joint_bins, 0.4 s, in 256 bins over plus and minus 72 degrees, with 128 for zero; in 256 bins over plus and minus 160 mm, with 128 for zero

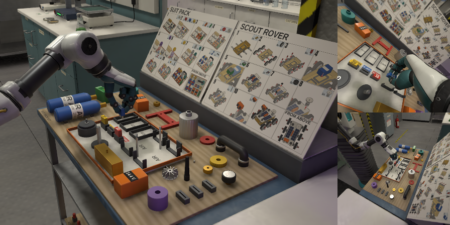R joints 26 9 90 -4 -82 18, 563 -320 118, -1 -1 -100, 94 -34 -1, 6, tips 15 36 124, 24 58 125, 5 57 125, -11 43 56, -22 42 51. Torso joints 445. Base. Camera -118 -991 535, 73 54 -42, 59 -81 0

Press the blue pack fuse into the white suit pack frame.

132 112 115 111 138 130 0 128 128 128 128 128 128 128 128 128 128 128 128 128 128 128 128 128 128 128
